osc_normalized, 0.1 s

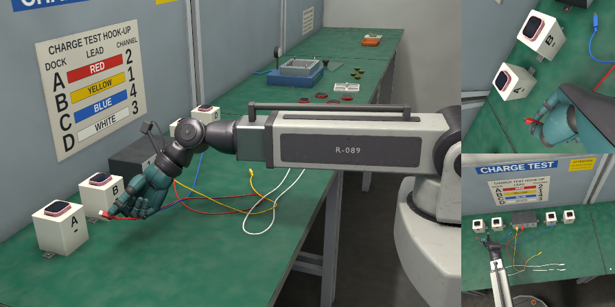R 723 67 102, 50 83 -24, 37 -45 -81, 0, tips 15 43 122, 16 61 122, 6 33 72, -8 29 65, -17 31 57. Base. Camera 337 857 590, 15 -90 -40, -99 -15 -3

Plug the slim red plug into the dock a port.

[-0.005, 0.008, -0.013, 0.088, 0.037, -0.059, 1.00, 0.000, 0.000, 0.000, 0.000, 0.000, 0.000, 0.000, 0.000, 0.000, 0.000, 0.000, 0.000, 0.000, 0.000, 0.000, 0.000, 0.000, 0.000]
